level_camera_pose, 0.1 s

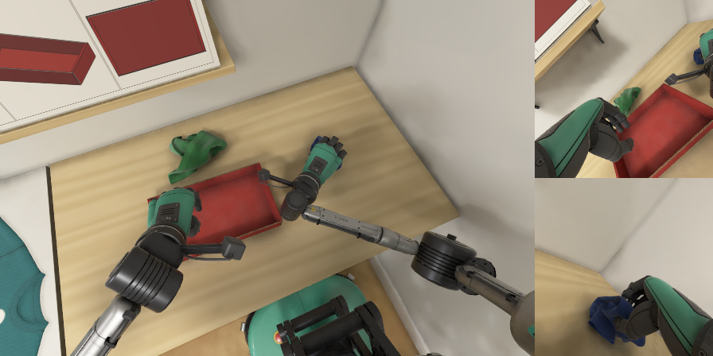R 161 622 334, 38 75 54, 40 -66 64, 25, tips 15 29 124, 21 70 125, 4 68 125, -12 64 122, -28 66 109. L -145 498 121, -1 100 7, 17 8 -98, 18, tips 15 -30 124, 21 -63 125, 4 -63 125, -13 -64 122, -28 -66 109. Base. Camera 676, 0 93 38, 100 0 0
R540655334538575554540434564025t500500500i500500500m500500500r500500500l500500500 L464624280499600507517508402018t500500500i500500500m500500500r500500500l500500500 B500500500

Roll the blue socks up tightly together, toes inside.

R540655334537576553540435565025t500499500i500501500m500501500 Lt501500500m501499500r500501500
